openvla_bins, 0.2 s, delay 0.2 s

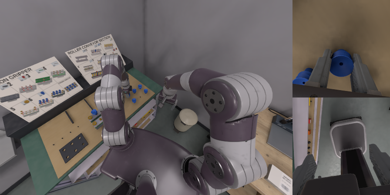R 124 52 651, 0 56 83, 92 32 -21, 94. L -166 -23 900, 0 56 83, -1 -83 56, 35. Base. Camera 1632, 0 -55 -83

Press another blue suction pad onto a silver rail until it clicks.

128 128 128 128 128 128 255 120 122 97 128 128 128 67 128 128 128
